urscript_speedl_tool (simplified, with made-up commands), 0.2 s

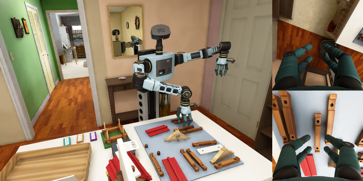R 293 604 931, 0 100 -1, 29 -1 -96, 35, tips 18 -26 131, 19 26 131, -19 25 131, -19 -25 131. L 674 372 1264, 0 100 0, -80 0 -60, 27, tips 19 22 131, 19 -22 131, -19 -22 131, -19 22 131. Base. Camera 674, -2 36 93, 100 5 0

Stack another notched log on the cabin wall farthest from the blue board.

right: speedl(in_tool([0.006, -0.002, 0.006, 0.00, 0.01, 0.06]), a=5)
right: rq_move(176)
right: set_thumb([0.000, 0.000, 0.000])
right: set_index([0.000, 0.000, 0.000])
right: set_middle([0.000, 0.000, 0.000])
right: set_ring([0.000, 0.000, 0.000])
left: speedl(in_tool([0.000, 0.000, 0.000, 0.00, 0.00, 0.00]), a=5)
left: rq_move(194)
left: set_thumb([0.000, 0.000, 0.000])
left: set_index([0.000, 0.000, 0.000])
left: set_middle([0.000, 0.000, 0.000])
left: set_ring([0.000, 0.000, 0.000])
set_base([0.000, 0.000, 0.00])
